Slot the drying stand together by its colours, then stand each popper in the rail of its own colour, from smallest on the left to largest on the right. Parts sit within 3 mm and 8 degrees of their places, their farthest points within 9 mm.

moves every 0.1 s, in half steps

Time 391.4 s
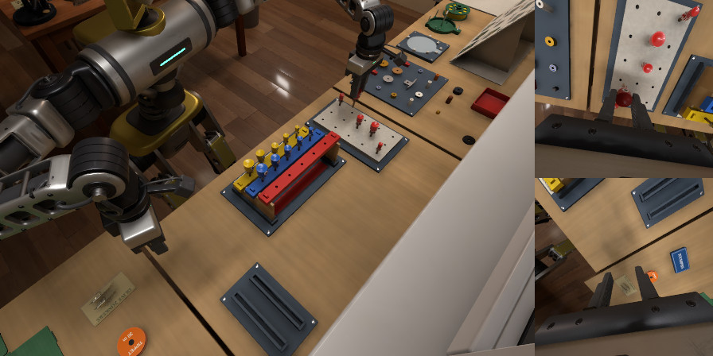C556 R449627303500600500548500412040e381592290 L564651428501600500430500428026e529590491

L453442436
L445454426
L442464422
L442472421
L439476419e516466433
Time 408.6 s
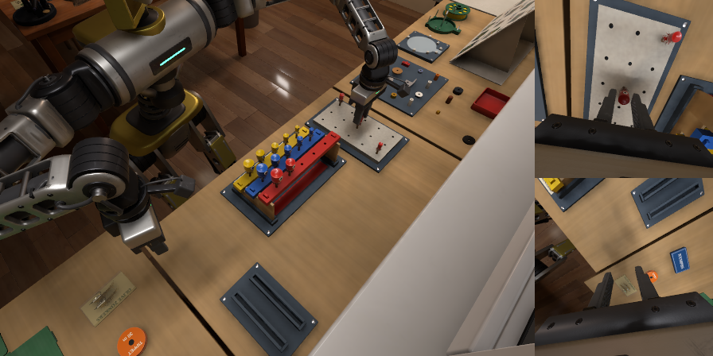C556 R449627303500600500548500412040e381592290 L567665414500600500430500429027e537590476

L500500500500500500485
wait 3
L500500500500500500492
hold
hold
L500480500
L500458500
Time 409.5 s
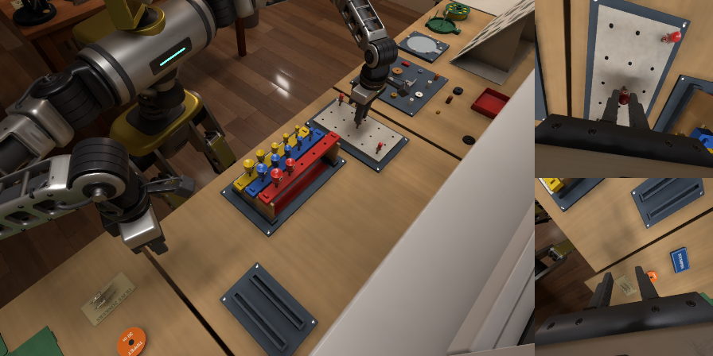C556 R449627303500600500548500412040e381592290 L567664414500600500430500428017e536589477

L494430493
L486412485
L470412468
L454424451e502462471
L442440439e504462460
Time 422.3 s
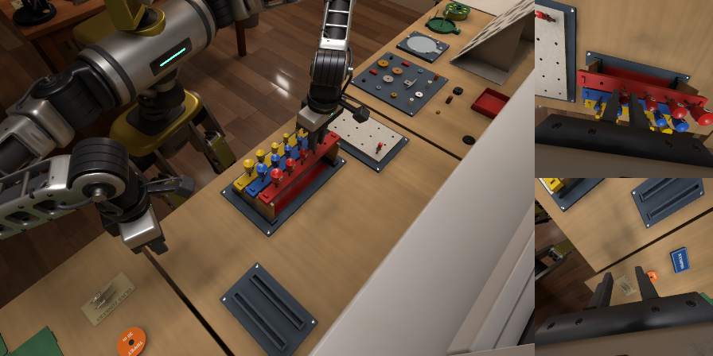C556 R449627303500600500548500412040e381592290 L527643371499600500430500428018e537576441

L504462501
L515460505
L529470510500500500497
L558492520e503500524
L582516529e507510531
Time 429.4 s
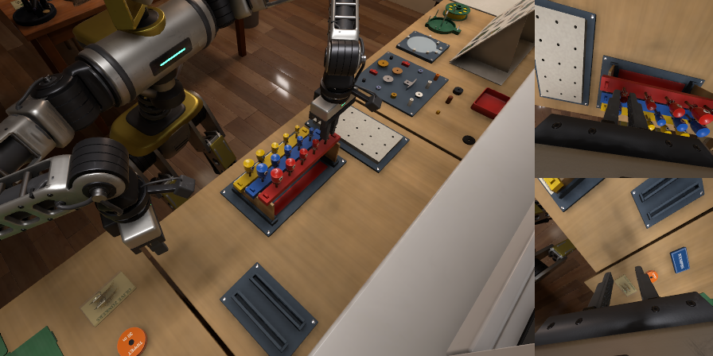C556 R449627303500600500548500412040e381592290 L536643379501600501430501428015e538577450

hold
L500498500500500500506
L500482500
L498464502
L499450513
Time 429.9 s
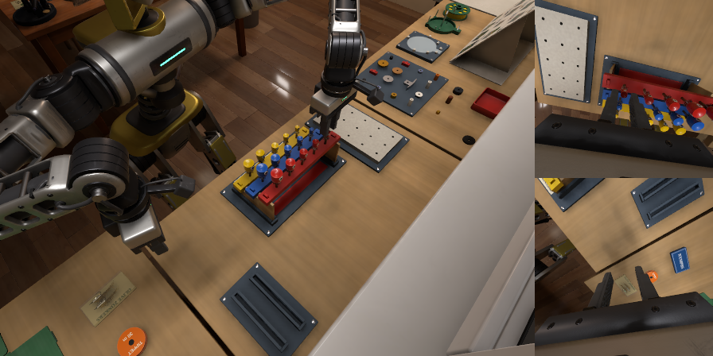C556 R449627303500600500548500412040e381592290 L535638379501600501430501428021e538576450

L496444528500500500540e492474528
L491454555500500500540e490478555
L487468581500500502529
L486482595
L484492598
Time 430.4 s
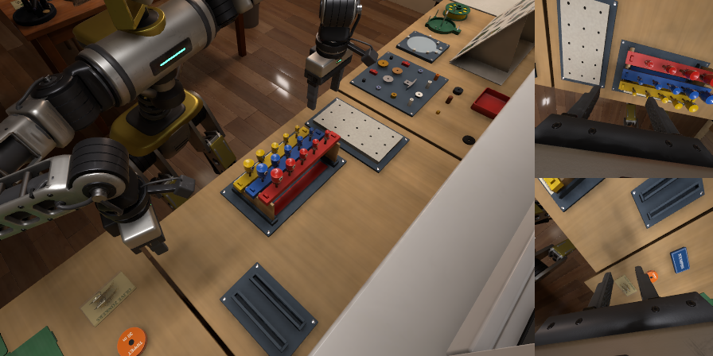C556 R449627303500600500548500412040e381592290 L532628398500600500430500428080e535573468

L484496598
L485496591
L489498572
L494500548500500500500
L497500523
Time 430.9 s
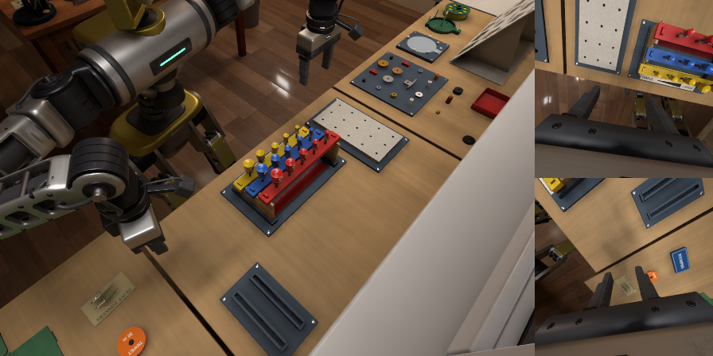C556 R449627303500600500548500412040e381592290 L529628418500600500430500428080e529580489

hold
L500500500
hold
hold
hold
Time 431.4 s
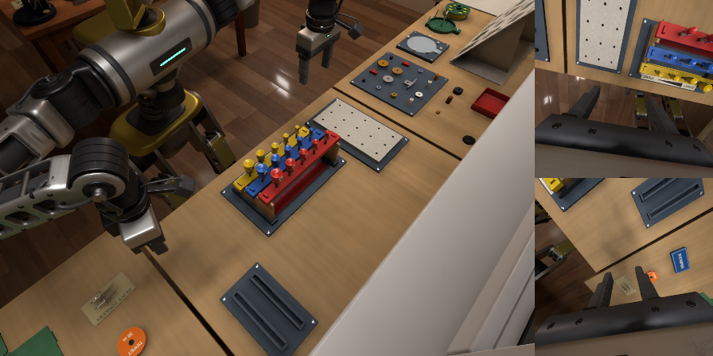C556 R449627303500600500548500412040e381592290 L529628418500600500430500428080e528581490

hold
hold
hold
hold
hold
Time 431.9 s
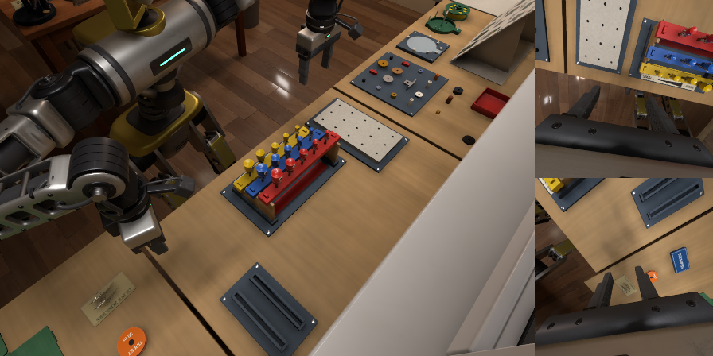C556 R449627303500600500548500412040e381592290 L529628418500600500430500428080e528581490

done
